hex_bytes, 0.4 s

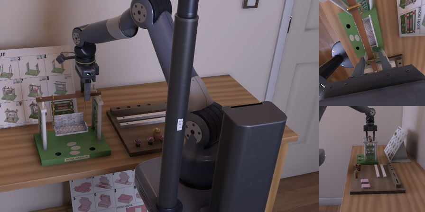R -206 816 1514, 0 100 0, -37 0 93, 42. Base. Camera 1021, 4 49 87, 100 -8 0

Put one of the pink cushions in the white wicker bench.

7AC7EF6C57FA8268009DC800800800
